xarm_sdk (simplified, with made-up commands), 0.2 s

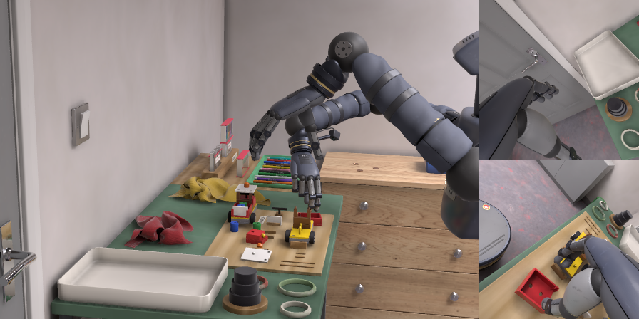R 450 -215 920, 0 0 -100, -21 98 0, 57, tips 15 11 124, 24 83 125, 7 83 125, -10 40 66, -21 39 59. L 520 390 1201, 0 0 -100, -100 0 0, 96, tips 15 12 123, 21 -106 124, 4 -106 125, -13 -107 122, -28 -104 102. Camera 533 1865 1550, 5 -97 -24, -100 -6 2
right.set_servo_cartesian([449.6, -215.3, 920.1, 180.0, -0.2, -168.0])
right.set_gripper_position(504)
right.move_thumb(15.0, 10.8, 124.4)
right.move_index(23.7, 82.9, 125.3)
right.move_middle(6.5, 82.6, 125.0)
right.move_ring(-9.7, 39.8, 65.9)
right.move_little(-21.4, 38.8, 59.4)
left.set_servo_cartesian([520.0, 389.7, 1200.6, 180.0, 0.0, -90.0])
left.set_gripper_position(850)
left.move_thumb(15.1, 12.0, 123.1)
left.move_index(21.1, -105.7, 124.2)
left.move_middle(4.0, -106.2, 125.3)
left.move_ring(-12.5, -106.9, 121.5)
left.move_little(-28.1, -104.4, 102.2)

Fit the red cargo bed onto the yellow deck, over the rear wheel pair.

right.set_servo_cartesian([447.3, -227.7, 903.0, 180.0, -0.2, -176.5])
right.set_gripper_position(505)
right.move_thumb(15.2, 10.6, 124.4)
right.move_index(23.7, 83.1, 125.3)
right.move_middle(6.5, 82.8, 125.0)
right.move_ring(-9.7, 39.8, 66.1)
right.move_little(-21.2, 38.5, 58.8)
left.set_servo_cartesian([520.3, 390.4, 1200.2, 180.0, 0.0, -90.0])
